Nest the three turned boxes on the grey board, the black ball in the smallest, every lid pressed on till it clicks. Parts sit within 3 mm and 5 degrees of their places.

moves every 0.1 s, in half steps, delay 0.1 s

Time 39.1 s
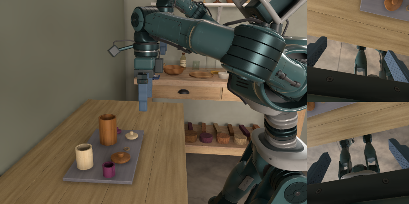C519 R512530501500600500508500600110e550493563 L497556415500600500508500600110e543513358

hold
B500499496
B500497485
B501494471
B501492457
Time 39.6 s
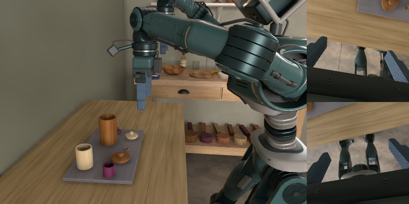C519 R513530504500600500511500599110e552493565 L495556419500600500511500599110e541513359

B501490446
B500488437
B500486431
B501486428
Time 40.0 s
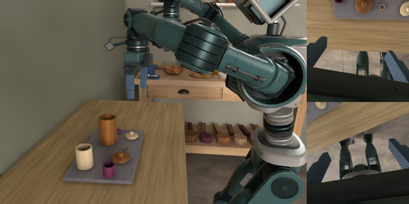C519 R523530529500600500531500595110e574493581 L488556449500600500531500595110e520513382

B501486428
B501487432
B501488439
B501490449
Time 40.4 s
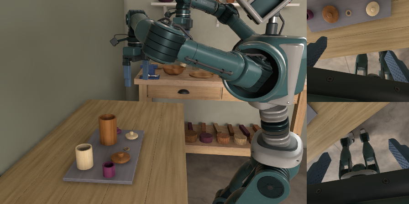C519 R538530552499600500550500586110e599493592 L487556481500600500550500587110e505513409

B500493461
B500495474
B500498488
hold
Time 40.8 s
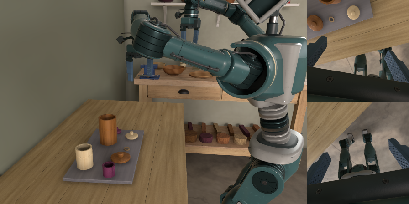C519 R545530560499600500557500582110e609493594 L489556494500600500557500582110e500513420

hold
hold
hold
hold
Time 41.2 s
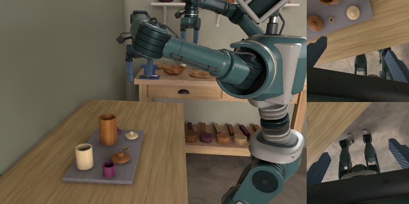C519 R545530560500600500557500582110e609493594 L489556493500600500557500582110e500513420

hold
hold
L485516504500498500460
L467534510500496500460
L448552515500494500460
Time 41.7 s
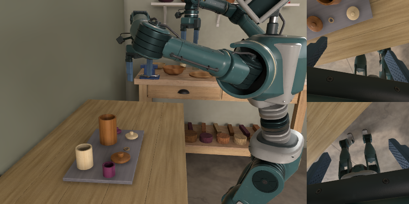C519 R545530560500600500557500582110e609493594 L487557493500600500557500582105e500514421

L435564520500492500460
L431572523500490500460
L432574521500486500462
L432574521502484501500
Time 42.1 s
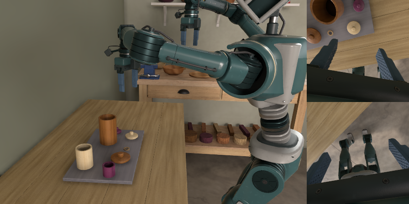C519 R545530560500600500557500582110e609493594 L474571497501600500552500586069e497519426

L430576520502482501500e489524541
L432576521501482503500
L434576522501484503500
L439578520500484500500
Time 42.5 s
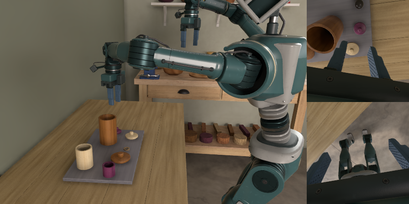C519 R545530560500600500557500582110e609493594 L458589502500600500539500592040e494527438

L445576517500484500500
L455566513502488501500
L469552511502490501500
L482536507501492503500
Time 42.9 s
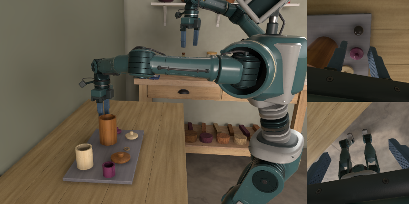C519 R545531560500600500557500582110e609493594 L447603504501600500530500595040e493534447

L491522505
L497510501500498500500
hold
hold
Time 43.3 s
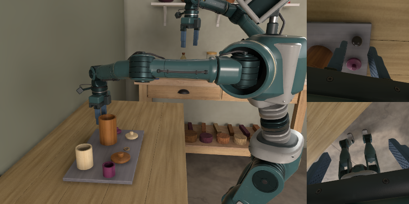C519 R545530560500600500557500582110e609493594 L445609505500600500526500597040e493538450

L498514499
L497528497
L499536497
L500536500
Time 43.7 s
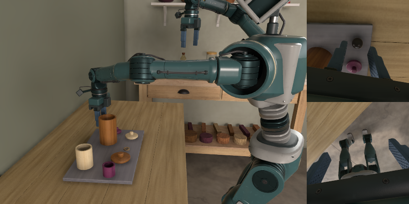C519 R545530560500600500557500582110e609493594 L445612505500600500526500597040e493539451

L502528501
L499516502
L500508500
hold
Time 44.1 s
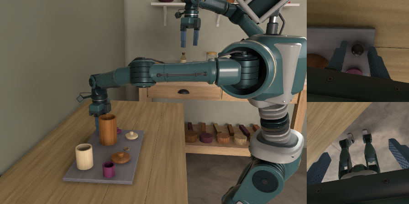C519 R545530560500600500557500582110e609493594 L444618505500600500526500596040e493543452

L500500500
hold
L500500500500500500460
hold
hold
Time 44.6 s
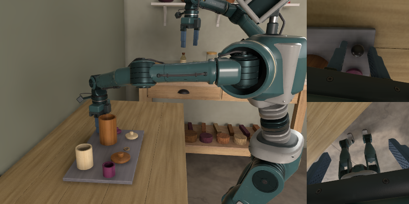C519 R545530560500600500557500582110e609493594 L445618505500600500526500596036e493543452

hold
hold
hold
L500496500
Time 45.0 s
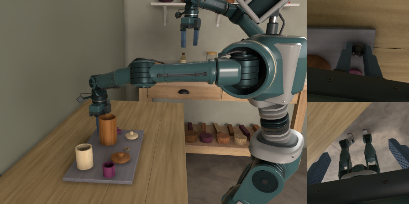C519 R545530560500600500557500582110e609493594 L445618505500600500526500596022e493543452

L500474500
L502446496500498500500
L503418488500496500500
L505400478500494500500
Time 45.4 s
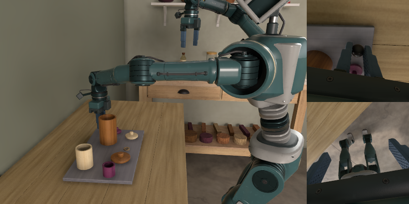C519 R545530560500600500557500582110e609493594 L445613504500600500526500597022e493540450

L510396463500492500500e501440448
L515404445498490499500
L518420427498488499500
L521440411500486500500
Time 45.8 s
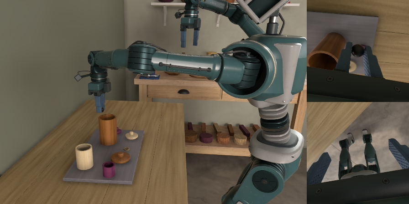C519 R545531560500600500557500582110e609493594 L447591497499600500520500598022e494528438

L524460399500486500500
L526478394499486497500
L527496392499484497500
L527510392498484499500
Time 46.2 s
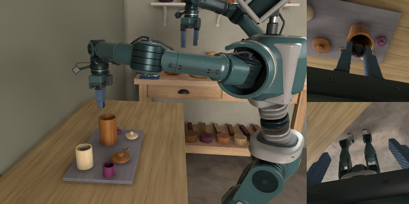C519 R545530560500600500557500582110e609493594 L453581473500600500507500600022e501526411

L528522394500484500500
L526530394500484500500
L525538396498484499500
L526544400498486499500
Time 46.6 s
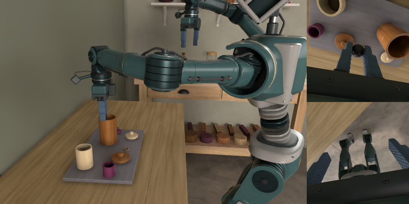C519 R545530560500600500557500582110e609493594 L459585452499600501497499600021e509531396

L525552406500488500500
L522556414500490500500
L517554429498492499500
L513548449500492500500
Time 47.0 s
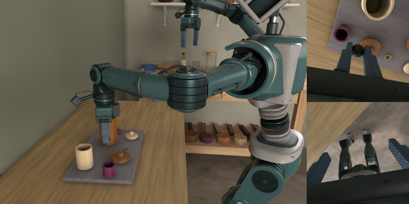C519 R545530560500600500557500582110e609493594 L466598430500600500486500599021e524538381

L506538470
L502526486500498500500
L500512496
L500504500
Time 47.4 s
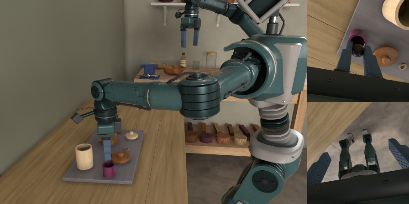C519 R545530560500600500557500582110e609493594 L467605424500600500484500599021e526539379

hold
hold
L499512502
L499522502
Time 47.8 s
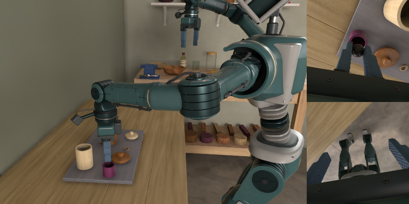C519 R545530560500600500557500582110e609493594 L467606424500600500483500599021e526539379

L500526500
L500524500
L500514500
hold
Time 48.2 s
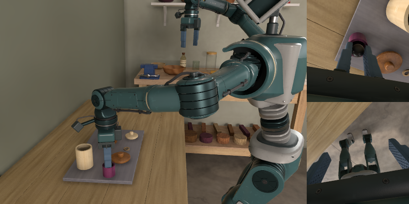C519 R545530560500600500557500582110e609493594 L467611424500600500483500599021e525539380

hold
L500500500500500500511
hold
hold
hold
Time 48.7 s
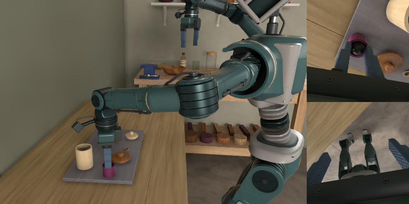C519 R545530560500600500557500582110e609493594 L467611424500600500483500599033e525539380

L499490508500494500500
L498472521500486500500
L496454544500480500500
L499442569500478500500
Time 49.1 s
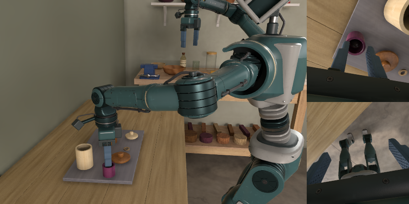C519 R545530560500600500557500582110e609493594 L467608426500600500478500598032e525539380

L497442588500474500500
L496446594500472500500e450474550
L496452596500472500500e449464558
L494458600500470500500e449464563
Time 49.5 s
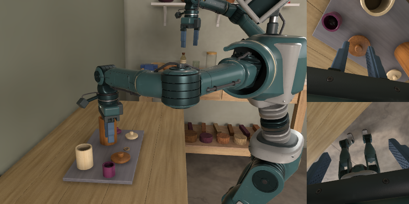C519 R545530560500600500557500582110e609493594 L466596444500600500460500592032e516535388

L495464602500468500500
L496470605501468498500
L495478607501470498500
L495488609502470501500
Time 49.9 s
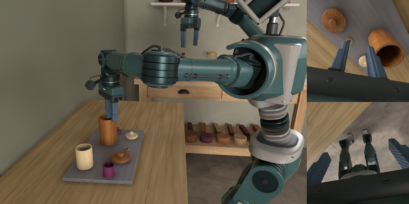C519 R545530560500600500557500582110e609493594 L464587469500600500437500578032e502526408

L495504607502468501500
L496522605500468500500
L495544593500470500500
L496566575502472501500e484516573
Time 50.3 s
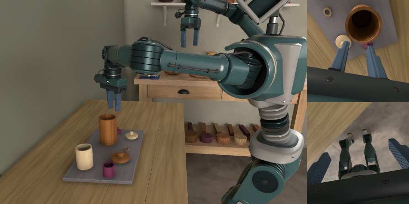C519 R545530560500600500557500582110e609493594 L462589492500600499421501561032e495526429

L498576551502472501500
L497572527502472501500
L498558510500474500500
L499538502500478500500
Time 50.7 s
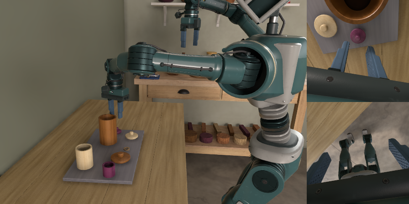C519 R545530560500600500557500582110e609493594 L462603502500600500411500545032e493530437

L500520500502486501500
hold
L500502500500498500500
L500500500
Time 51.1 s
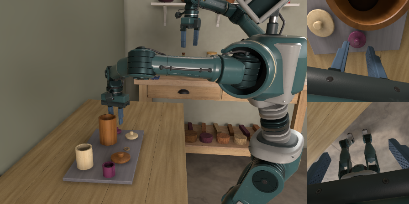C519 R545530560500600500557500582110e609493594 L462609502500600500406500535032e493532438

hold
L501506498500500500497
L501520498
L501530498
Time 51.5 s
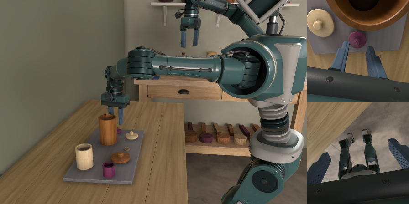C519 R545530560500600500557500582110e609493594 L462610502500600500406500534029e493533438

L500534500
L500528500
L500520500
L500510500
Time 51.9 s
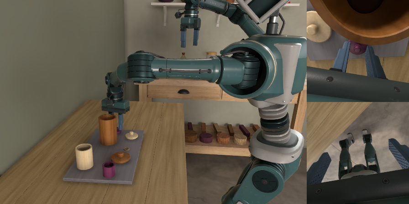C519 R545530560500600500557500582110e609493594 L462616502500600500406500534029e493536439

hold
hold
L500500500500500500471
hold
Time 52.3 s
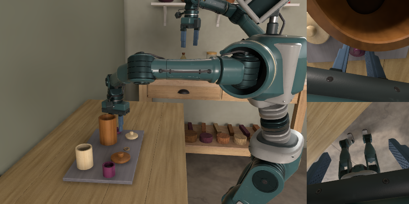C519 R545530560500600500557500582110e609493594 L462617502500600500406500534029e493536439

hold
hold
hold
hold
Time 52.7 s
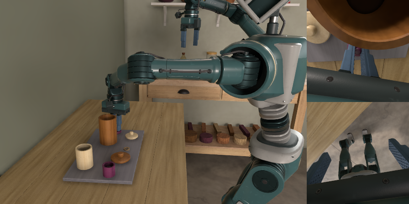C519 R545530560500600500557500582110e609493594 L462617502500600500406500534012e493536439

L500500500
L501480498500502500500
L499454497
L499424493500504500500
L501406487500506500500e505454478
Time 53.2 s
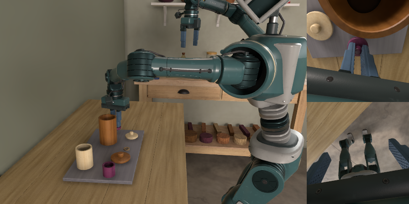C519 R545530560500600500557500582110e609493594 L462610501500600500406500535012e493534438

L502398481500508500500
L502400470498508499500
L504406456498510499500
L504416441500512500500
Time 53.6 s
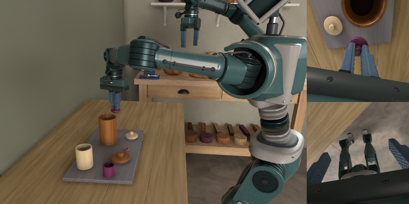C519 R545530560500600500557500582110e609493594 L462588496500600500409500541012e495525431

L502432425500512500500
L504452410498512499500
L505476402498514499500
L505496398500514500500
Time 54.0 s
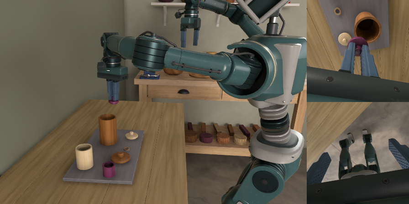C519 R545530560500600500557500582110e609493594 L464575479500600500413500549012e500521416

L503514397500514500500e539520419
L504528399498514499500e540526428
L505538402498514499500
L504546404500514500500
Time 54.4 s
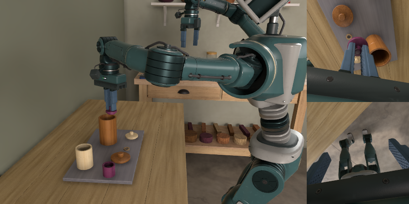C519 R545530560500600500557500582110e609493594 L465579456500600500419500559012e508527398

L505552408500514500500
L505556413498512499500
L504560419498510499500
L503562427500508500500
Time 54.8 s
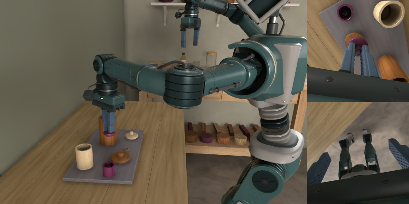C519 R545530560500600500557500582110e609493594 L467592434500600500426500567012e521537383

L501558442499508502500
L501550457499506502500
L501536477500504500500
L500522489
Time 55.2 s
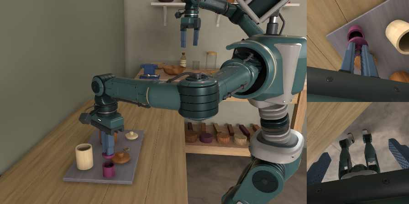C519 R545530560500600500557500582110e609493594 L467603425500600500429500571012e526540379

L500510496
hold
hold
L500510500
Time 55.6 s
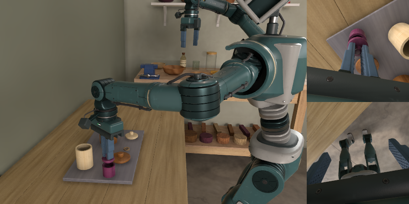C519 R545530560500600500557500582110e609493594 L467604424500600500430500571012e527540379

L500520500
L500524500
L500520500
L502522501501500498500
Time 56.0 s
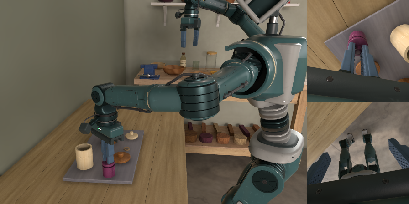C519 R545530560500600500557500582110e609493594 L467609424500600500429500571012e526540380

L502528501
L502540501500500496500
L503550499501500494500
L503552499
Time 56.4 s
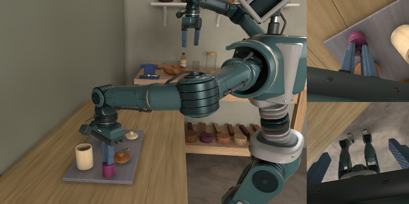C519 R546530560499600500557500582110e609493594 L467609424500600500429500571012e525539380

hold
hold
hold
L502526496501500498500
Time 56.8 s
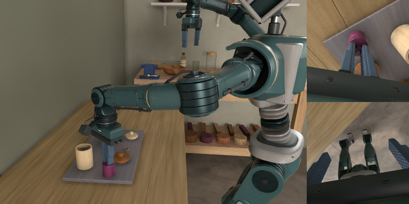C519 R546530560499600500557500582110e609493594 L467609424501600500429501571012e524539381

L502500496499500502500
L498470499
L494438504
L481412514
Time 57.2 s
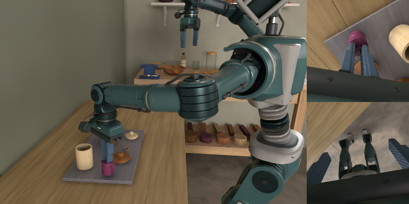C519 R545531560500600500557500582110e609494594 L467605424500600500429500571012e526540380

L462406523
L440420533
L428442541500502500500e440460559
L430472542e446460559
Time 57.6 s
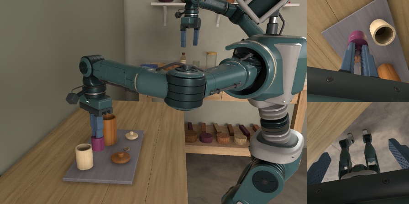C519 R545530560500600500557500582110e609493594 L455586431500600500430501571012e516534388

L438498537
L460514522
L481518509502500501500
L495512502
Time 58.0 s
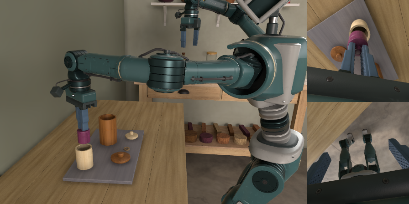C519 R545530560500600500557500582110e609493594 L445586436500600499430500571012e509530396

hold
hold
hold
hold
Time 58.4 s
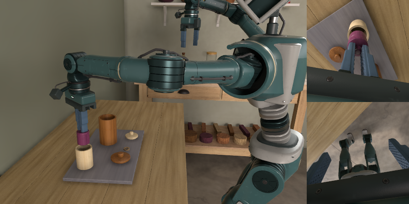C519 R545530560500600500557500582110e609493594 L445587436500600500430500571012e509530396

hold
hold
hold
hold
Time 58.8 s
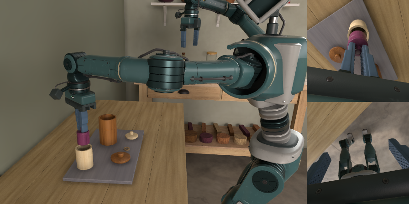C519 R545530560500600500557500582110e609493594 L445587436500600500430500571012e509530396

hold
hold
L497510501501500498500
L497524501
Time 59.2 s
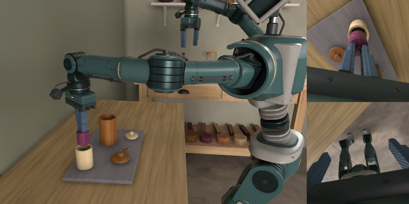C519 R545530560500600500557500582110e609493594 L445588436500600500430500571012e509530397

L497544501501500498500
L499560502
L499568502
L499566502502500501500
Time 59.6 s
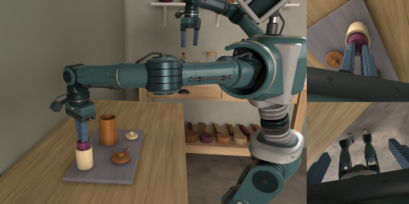C519 R545530560500600500557500582110e609493594 L445598436501600501430500571012e508532398

L500548500
L500528500
L500512500
L500504500
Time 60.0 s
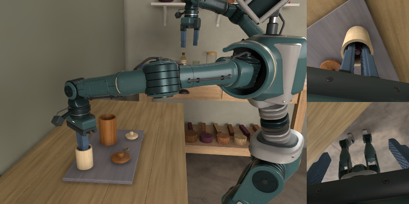C519 R545530560500600500557500582110e609493594 L445607436501600501430500571012e507534399

hold
hold
L500502500500500500510
L500502500500500500504
hold
